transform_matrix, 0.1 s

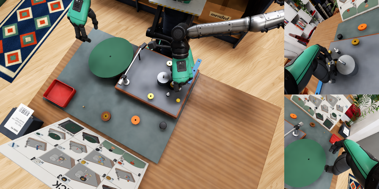R 441 -229 1050, -1 0 -100, 100 -8 -1, 48, tips 15 15 125, 24 79 126, 7 79 125, -10 40 66, -21 39 59. L 473 151 924, 7 2 -100, -86 -50 -7, 5, tips 18 -32 107, 19 -59 108, 6 -45 63, -10 -43 56, -22 -42 51. Base. Camera 745 163 1588, -25 -18 -95, -40 92 -6
right matrix: 0.077 0.997 -0.008 0.441 0.997 -0.077 -0.004 -0.229 -0.004 -0.008 -1.000 1.050; gripper: 0.048; thumb: 0.015 0.015 0.125; index: 0.024 0.079 0.126; middle: 0.007 0.079 0.125; ring: -0.010 0.040 0.066; little: -0.021 0.039 0.059
left matrix: 0.505 -0.860 0.073 0.473 -0.863 -0.505 0.023 0.151 0.018 -0.075 -0.997 0.924; gripper: 0.005; thumb: 0.018 -0.032 0.107; index: 0.019 -0.059 0.108; middle: 0.006 -0.045 0.063; ring: -0.010 -0.043 0.056; little: -0.022 -0.042 0.051
base: 0.000 0.000 0.000

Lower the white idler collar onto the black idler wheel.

right gripper: 0.049; middle: 0.006 0.080 0.125
left matrix: 0.505 -0.860 0.073 0.473 -0.863 -0.505 0.022 0.151 0.017 -0.074 -0.997 0.919; gripper: 0.000; thumb: 0.018 -0.036 0.104; index: 0.020 -0.053 0.105; little: -0.021 -0.041 0.051
